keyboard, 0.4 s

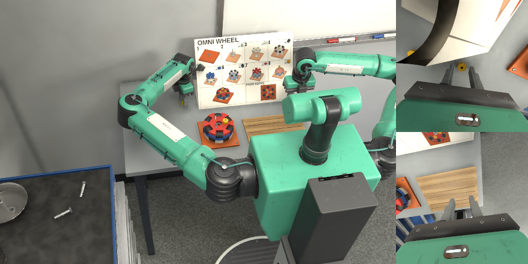R 390 1206 1191, 0 100 1, 99 0 16, 35. L -51 1332 1313, 0 100 -1, 41 -1 -91, 35. Base. Camera 1362, 1 76 65, 100 -1 0

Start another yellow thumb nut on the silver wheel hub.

L> f11
